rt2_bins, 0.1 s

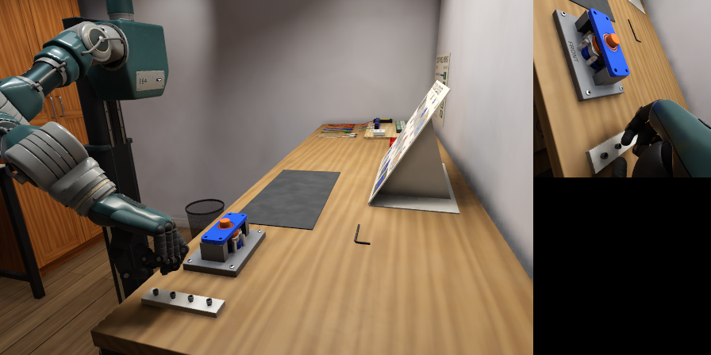R 513 -554 37, 16 -20 -97, 80 60 1, 6, tips 18 32 106, 18 62 107, 6 44 75, -10 40 66, -22 39 60. Base. Camera 832 -896 318, -35 89 -30, 94 35 -6

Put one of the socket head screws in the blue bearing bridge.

0 127 128 124 128 128 128 239 128 128 128 128 128 128 128 128 128 128 128 128 128 128 128 128 128 128
